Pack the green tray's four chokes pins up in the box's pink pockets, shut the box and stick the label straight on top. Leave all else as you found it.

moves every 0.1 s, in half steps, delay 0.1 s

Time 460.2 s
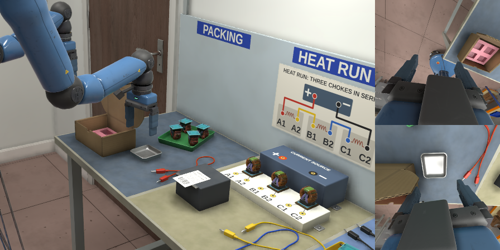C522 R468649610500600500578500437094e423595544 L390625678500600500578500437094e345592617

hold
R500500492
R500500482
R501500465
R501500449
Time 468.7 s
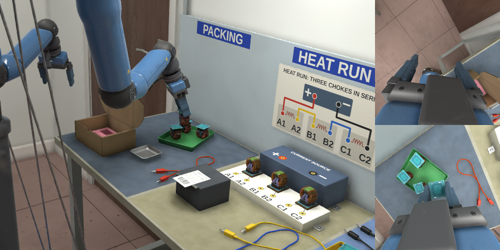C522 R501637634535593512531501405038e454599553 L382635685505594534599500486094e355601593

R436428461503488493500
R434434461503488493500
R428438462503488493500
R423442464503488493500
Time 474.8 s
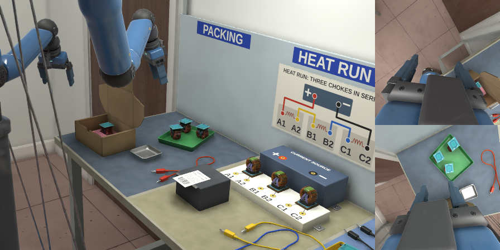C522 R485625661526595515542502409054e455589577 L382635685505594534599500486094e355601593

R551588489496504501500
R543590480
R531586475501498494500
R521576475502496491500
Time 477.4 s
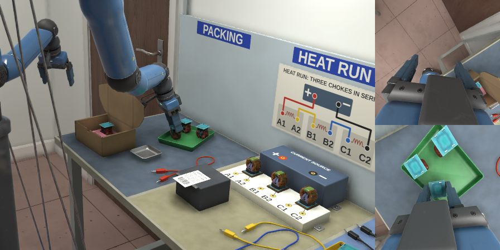C522 R497665655531594514543500410042e458591572 L382635685505594534599500486094e355601593

hold
R500498500502500500494
hold
hold
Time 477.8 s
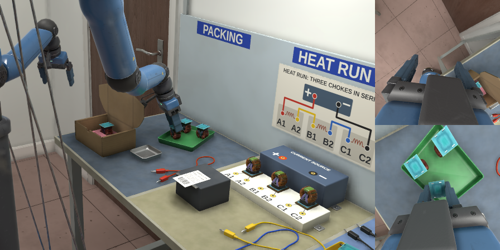C522 R497665655531594515543500410038e458591571 L382635685505594534599500486094e355601593

hold
hold
hold
R500498502
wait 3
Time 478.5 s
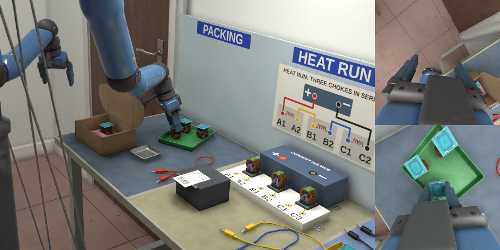C522 R497664655531594515543500410037e458591571 L382635685505594534599500486094e355601593

R500484498
R500468498
R503456495498500502500
R507446486497500505500
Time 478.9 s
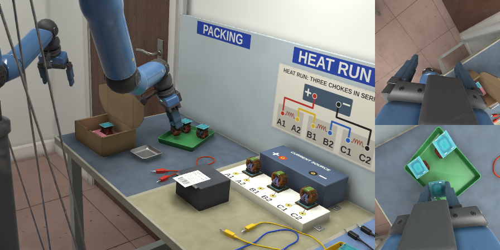C522 R498659655530594515543500410037e458592570 L382635685505594534599500486094e355601593

R511444465493500508500
R512446444492500512500
R503444430493498508500
R488444419494496501500
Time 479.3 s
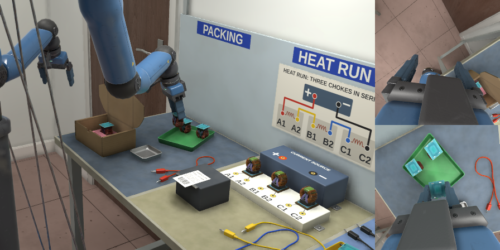C522 R499646644524596511544499410037e458595562 L382635686505594534599500486094e355601593

R472446416493496497500
R461450416495496495500
R454454418496496493500
R448458421496494493500
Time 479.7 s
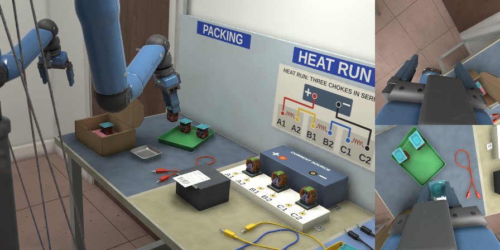C522 R491635626527596509547495412037e452600547 L382635685505594534599500486094e355601593

R441462427494494493500
R433466435495494495500
R426476451497492497500
R422488470500490500500
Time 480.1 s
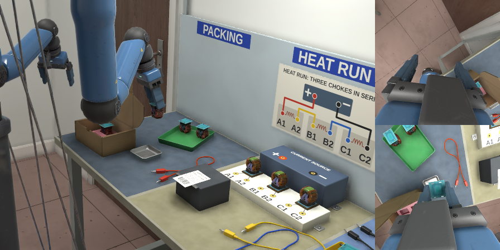C522 R477628612531595509552491415037e447602534 L382635685505594534599500486094e355601593

R419504495502490502500
R420520519505490503500
R423534543505488503500
R429544560507488503500
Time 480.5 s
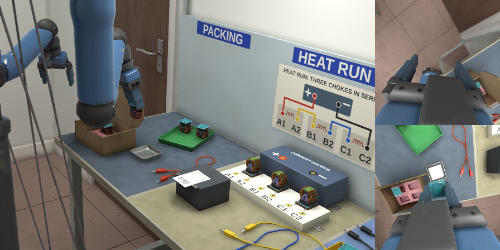C522 R460631615529595513558494419037e446602532 L382635685505594534599500486094e355601593

R438550571507490505500
R446554573507492505500
R456554569506492501500
R466550561506494499500
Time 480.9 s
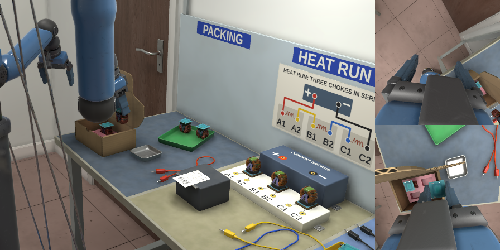C522 R449643630526595519564498423037e444601541 L382635686505594534599500486094e355601593

R475538544506496501500
R486524530
R493512514
R497504505
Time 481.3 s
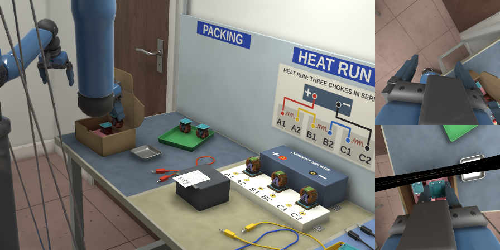C522 R445649637526594522565500424037e443601546 L382635685505594534599500486094e355601593

hold
hold
R500512500500500498500
R500526500
R500538500500498500500
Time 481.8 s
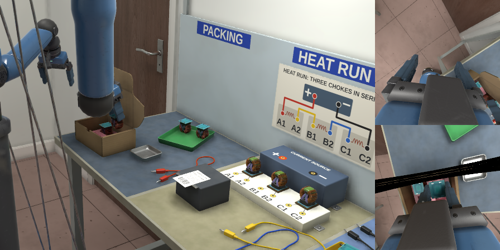C522 R445651637526594522565499424037e443601546 L382635685505594534599500486094e355601593

R500544500
R502540500
R500532500
R500526500
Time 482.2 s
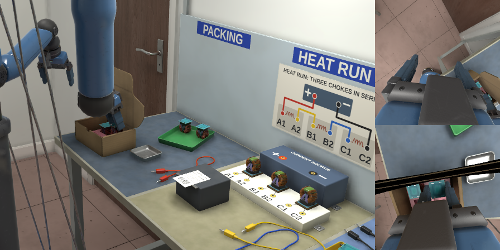C522 R445660637526594522565500424037e443601546 L382635685505594534599500486094e355601593

R500520498500500500511
R500510500
hold
hold
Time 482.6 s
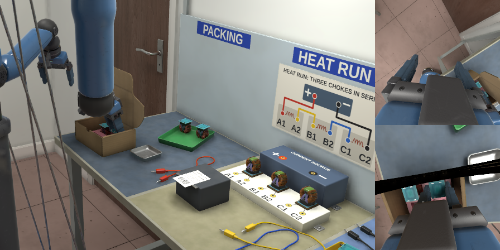C522 R445663637526594522565500424037e443601546 L382635685505594534599500486094e355601593

hold
R500500498
hold
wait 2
R500486500
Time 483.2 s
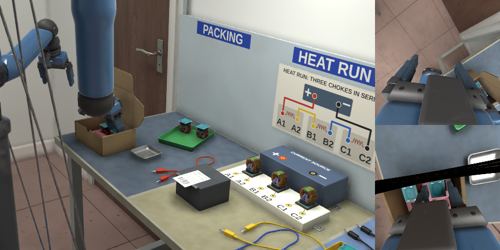C522 R445663637526594522565500424048e443601546 L382635685505594534599500486094e355601593

R500468500
R501454496
R504448491500500500506
R514454472498498500500
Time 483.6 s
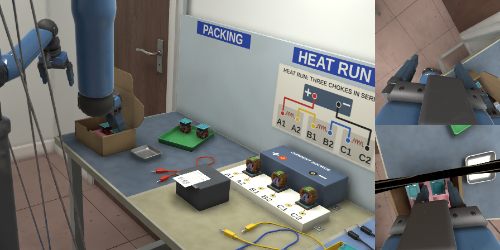C522 R445656637526594522566500424048e444601545 L382635685505594534599500486094e355601593

R526468451494498499500
R538478430492498500500
R547482416494496499500
R557486414494496499500
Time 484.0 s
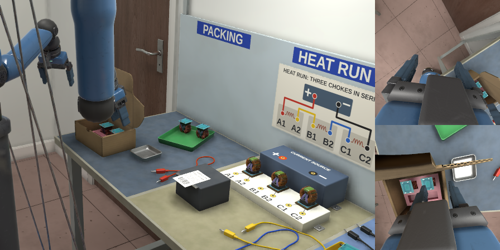C522 R452649625525595519567497426054e446602532 L382635686505594534599500486094e355601593

R565492420494498501500
R576496436494500501500
R585498457496498501500
R591500484496498501500
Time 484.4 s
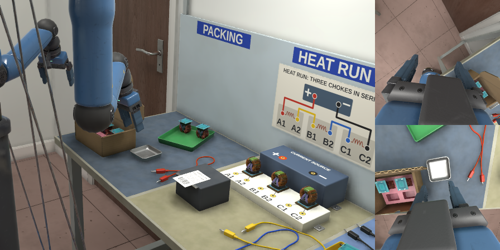C522 R467647609524596516568495427054e445602521 L382635685505594534599500486094e355601593

R592502511
R590502538498498500500
R585502559
R575500574502498500500
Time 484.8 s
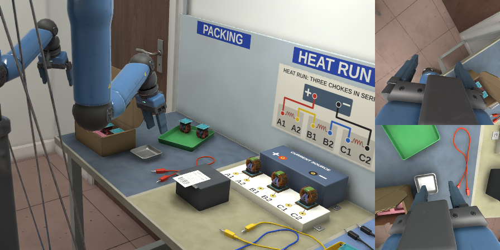C522 R486648613522596515570495429054e447602532 L382635685505594534599500486094e355601593

R563502583502496502500
R550502589502496502500
R541502595
R530504600504496499500
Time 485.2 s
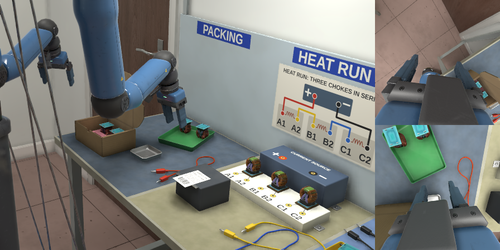C522 R500648631521596516572497430054e456599552 L382635685505594534599500486094e355601593

R521506604506496501500
R512510604506496499500
R506512603507496496500
R506512595507496496500
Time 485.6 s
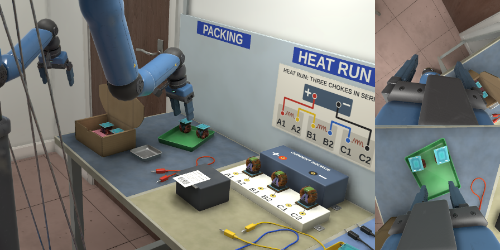C522 R504651654521596520574498432054e462591570 L382635685505594534599500486094e355601592

R508510582507498496500
R507508562507498496500
R505506540
R502504518
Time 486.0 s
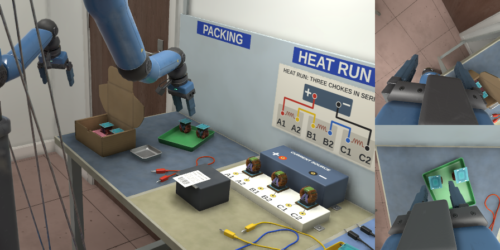C522 R506653670523594525575499434054e466583582 L382635686505594534599500486094e355601593

hold
hold
R500498500
R500502500
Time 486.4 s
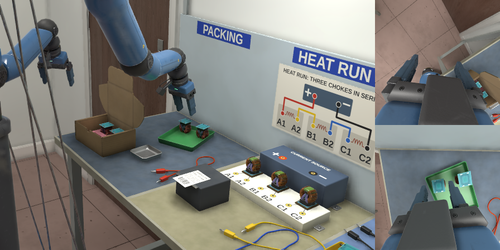C522 R506653671523594525575500434054e466582583 L382635685505594534599500486094e355601593

R500514500
R500526498502502500500
R500534498
R500538498
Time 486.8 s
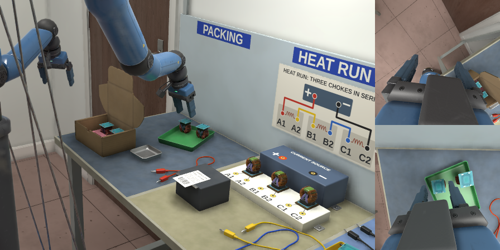C522 R506657671523594526574500433054e466582584 L382635685505594534599500486094e355601593

R500532500
R500528498
R498516500
hold
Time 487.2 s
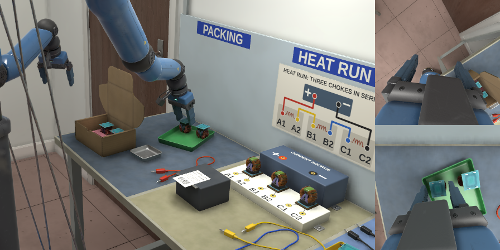C522 R506664671523594526574500433054e467579586 L382635685505594534599500486094e355601593

hold
R500498498500500500494
hold
hold
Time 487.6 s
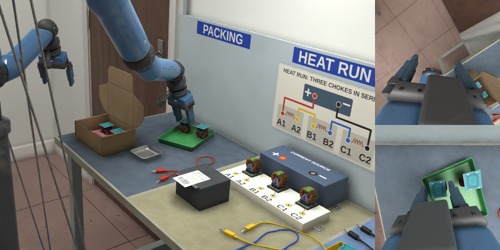C522 R506664671523594526574500433054e467579586 L382635685505594534599500486094e355601593

R500500500500500500494
hold
R500500500500500500494
hold
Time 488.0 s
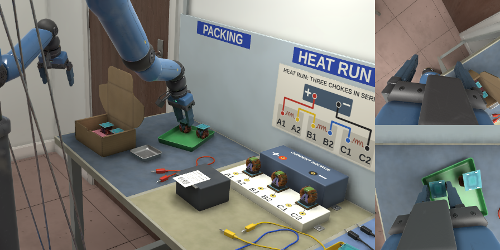C522 R506664671523594526574500433039e467579586 L382635685505594534599500486094e355601593

R500498500500500500494
hold
R500498500
hold
R500500498500500500494
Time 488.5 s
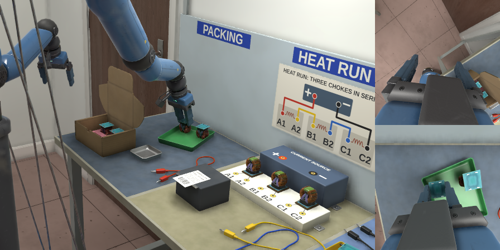C522 R506664671523594526574500433037e467579586 L382635685505594534599500486094e355601593

hold
R500498500
hold
R500496500
R500484498
R500470498
R496454493
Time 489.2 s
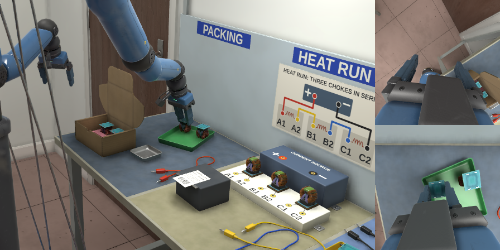C522 R506662671523594526574500433037e466581585 L382635686505594534599500486094e355601593

R492444483500500498500
R483442461499500496500
R473442440499500496500
R464440430499500496500
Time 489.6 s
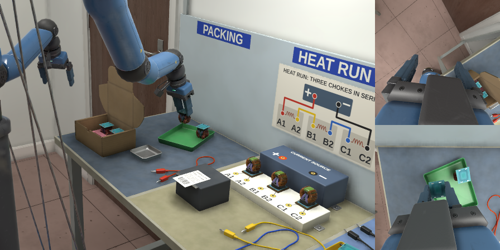C522 R503650665524594525574499433037e461590573 L382635686505594534599500486094e355601593

R458438429499500496500
R456438430501502496500
R454438430501504496500
R452438431501504496500
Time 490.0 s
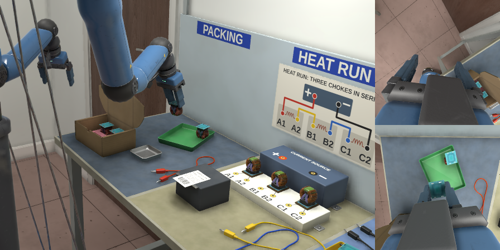C522 R494637649528592526574497432037e454598557 L382635685505594534599500486094e355601593

R453438433501504494500
R449438433501504494500
R445440434503506493500
R437446438503506495500
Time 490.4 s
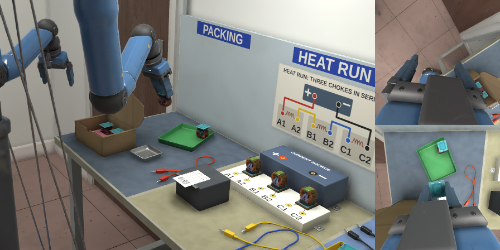C522 R483623634532591527571495430037e449601545 L382635685505594534599500486094e355601593

R430454443501506496500
R425468455501506496500
R419486468502506498500
R414510488500504502500
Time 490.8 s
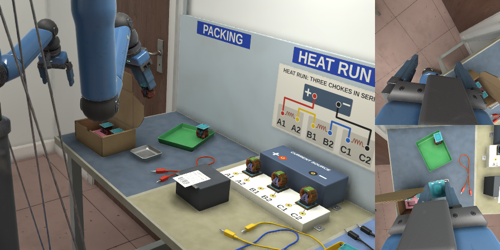C522 R468614623537589527568494427037e446602538 L382635685505594534599500486094e355601593

R413530505499502504500
R417548522497502507500
R419560534498502509500
R425568541500500508500
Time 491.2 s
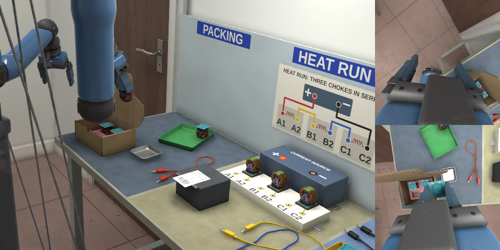C522 R450621625535590525566495425037e444602540 L382635685505594534599500486094e355601593

R430570546500500508500
R433572549498500511500
R435570549498500509500
R440566544499500506500
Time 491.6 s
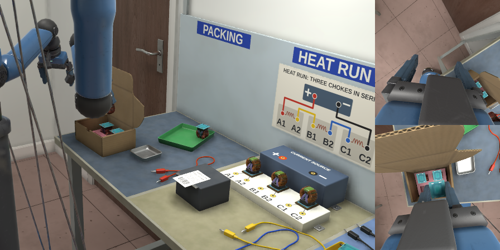C522 R435637634529593523566498425037e440600548 L382635685505594534599500486094e355601593

R447558538499502506500
R457542530
R471526519
R486514509500500502500
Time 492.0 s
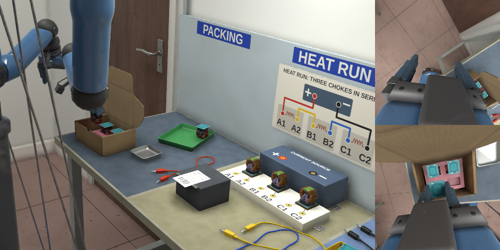C522 R425648642527594522565499424037e437598554 L382635686505594534599500486094e355601593

hold
hold
hold
R500512500
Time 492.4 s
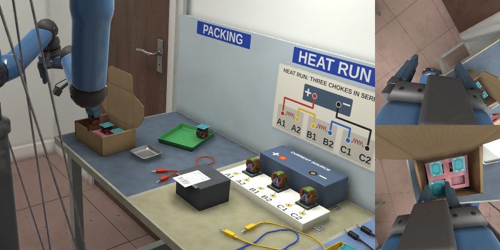C522 R424649642526594522565500424037e437598555 L382635685505594534599500486094e355601593

R500526500
R500538500
R502544500
R502540500
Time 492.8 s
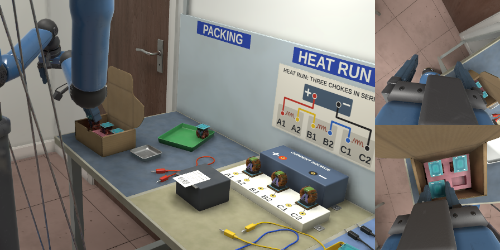C522 R424656643526594522565500424037e437598555 L382635685505594534599500486094e355601593

R500532500
R500524498
R500522498500500500511
hold
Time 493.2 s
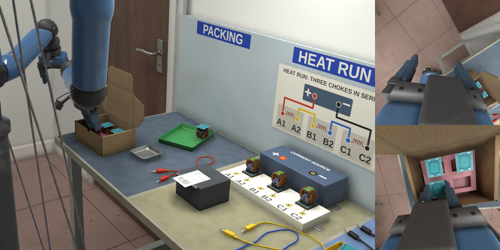C522 R424663642526594522565500424037e436598555 L382635685505594534599500486094e355601593

hold
R500500500
R500500500
hold
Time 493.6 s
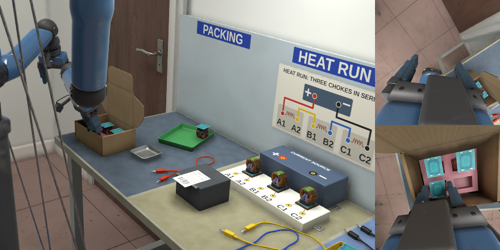C522 R424664642526594522565500424048e436598555 L382635685505594534599500486094e355601593

hold
hold
R500486500
R502470500
R505454497
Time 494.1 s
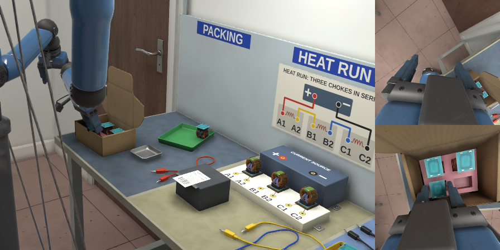C522 R424661643526594522565500424048e437598555 L382635685505594534599500486094e355601593

R512442489500498500506
R527442476
R545448464498500500500
R560448454
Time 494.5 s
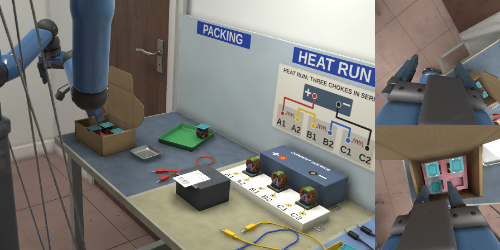C522 R428650639526594523566500425054e440600549 L382635686505594534599500486094e355601593

R567444449498500500500
R569442450
R570442454500500500500
R573442458
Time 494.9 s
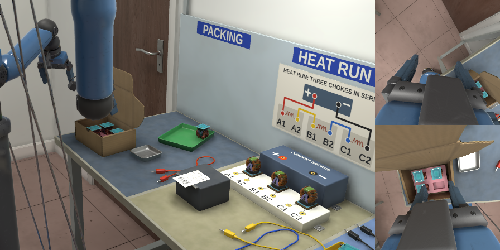C522 R442637628525594522566500425054e444602539 L382635685505594534599500486094e355601593

R576442463502500500500
R582446472
R588454481502500500500
R594466498502500498500
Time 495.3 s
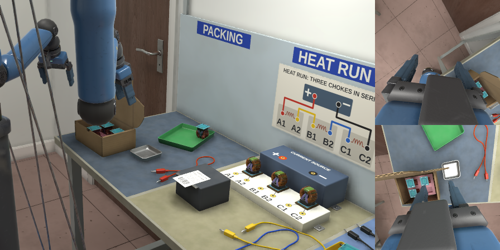C522 R459625621524594524566502425054e446602534 L382635685505594534599500486094e355601593

R595480514502498498500
R593498531502496498500
R589514544500496498500
R583530554500494498500
